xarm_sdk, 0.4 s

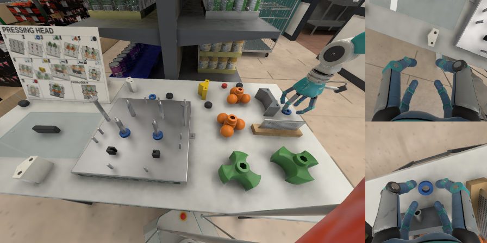R 298 -614 856, -1 1 -100, 0 100 1, 54, tips 0 -34 123, 34 0 123, 0 34 124, -34 0 123. L 382 341 1016, 1 0 -100, 58 -81 1, 54, tips 0 34 123, 34 0 123, 0 -34 123, -34 0 123. Base. Head -25 50. Camera 146 -33 1212, 58 -27 -77, -42 -91 0
right.set_servo_cartesian([297.7, -613.7, 856.4, 179.6, -0.5, 179.8])
right.set_gripper_position(365)
right.move_thumb(0.0, -34.0, 123.4)
right.move_index(33.9, 0.0, 123.5)
right.move_middle(0.0, 33.6, 123.6)
right.move_ring(-33.7, 0.0, 123.5)
left.set_servo_cartesian([382.1, 341.1, 1015.6, 179.5, -0.3, 35.4])
left.set_gripper_position(365)
left.move_thumb(0.0, 34.0, 122.9)
left.move_index(33.6, 0.0, 123.2)
left.move_middle(0.0, -33.6, 122.7)
left.move_ring(-33.5, 0.0, 122.6)
base.move(0.0, 0.0, 0.0)
head.move(-25.0, 50.0)

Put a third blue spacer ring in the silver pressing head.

right.set_servo_cartesian([297.6, -614.3, 848.9, 179.7, -0.4, 179.9])
right.set_gripper_position(366)
right.move_thumb(0.0, -34.1, 123.4)
right.move_index(34.0, 0.0, 123.4)
right.move_middle(0.0, 33.8, 123.5)
right.move_ring(-34.2, 0.0, 123.4)
left.set_servo_cartesian([382.3, 341.0, 1015.7, 179.5, -0.3, 35.4])
left.set_gripper_position(366)
left.move_thumb(0.0, 34.1, 122.9)
left.move_index(34.1, 0.0, 123.1)
left.move_middle(0.0, -33.7, 122.7)
left.move_ring(-33.6, 0.0, 122.5)
